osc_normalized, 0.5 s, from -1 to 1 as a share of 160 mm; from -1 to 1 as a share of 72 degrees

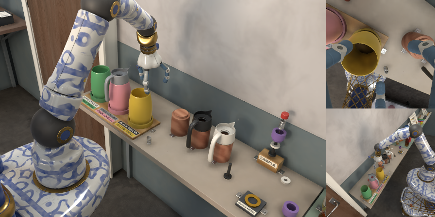R 567 79 203, 16 -1 -99, -13 -99 -2, 93, tips 0 -55 146, 47 27 146, -48 27 146. Base. Camera -305 -615 853, 67 48 -57, 61 -79 5

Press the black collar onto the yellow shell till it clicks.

[0.066, -0.723, -0.121, -0.007, -0.013, 0.002, -0.32, 0.000, 0.000, 0.000, 0.000, 0.000, 0.000, 0.000, 0.000, 0.000, 0.000, 0.000, 0.000]
